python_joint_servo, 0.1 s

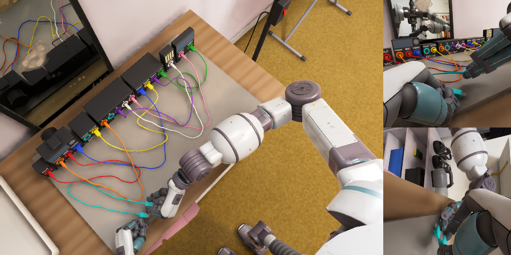R joints 73 36 -80 121 67 -34 -75, 512 158 59, 55 53 -64, -67 74 3, 3, tips 23 41 153, 24 74 155, 9 55 78. L joints 2 15 18 126 64 -64 -14, 488 239 -7, 15 -55 -82, -94 19 -29, 0, tips 46 -81 125, 29 -57 81, 8 -50 80. Torso joints 479. Base. Camera 374 84 1095, 22 -22 -95, -70 -71 0
right.servo_j([1.276, 0.633, -1.391, 2.108, 1.166, -0.593, -1.303])
right.gripper.move(0.003)
right.move_thumb(0.023, 0.041, 0.153)
right.move_index(0.024, 0.074, 0.155)
right.move_middle(0.009, 0.055, 0.078)
left.servo_j([0.040, 0.255, 0.319, 2.201, 1.114, -1.123, -0.240])
left.gripper.move(0.000)
left.move_thumb(0.046, -0.081, 0.125)
left.move_index(0.029, -0.057, 0.081)
left.move_middle(0.008, -0.050, 0.080)
torso.move(0.479)
base.move(0.000, 0.000, 0.000)

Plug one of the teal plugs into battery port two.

right.servo_j([1.280, 0.646, -1.388, 2.119, 1.173, -0.594, -1.304])
right.gripper.move(0.000)
right.move_thumb(0.024, 0.052, 0.150)
right.move_index(0.026, 0.063, 0.152)
right.move_middle(0.009, 0.055, 0.079)
left.servo_j([0.034, 0.251, 0.323, 2.192, 1.131, -1.117, -0.252])
left.move_thumb(0.043, -0.078, 0.128)
left.move_index(0.029, -0.056, 0.082)
left.move_middle(0.008, -0.049, 0.081)
